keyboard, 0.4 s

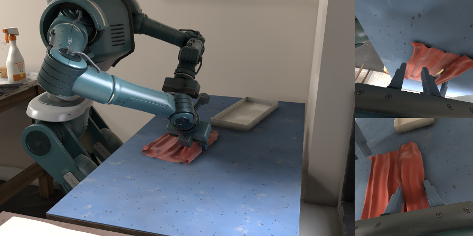R 57 457 1128, 22 71 67, 91 9 -39, 43. L -6 423 1278, -23 81 -54, 93 1 -38, 34. Base. Camera 475, 0 32 95, 100 -1 0

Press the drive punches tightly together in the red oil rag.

R> d2 r1 s1 k1 l4 x7 L> a21 f11 s21 z6
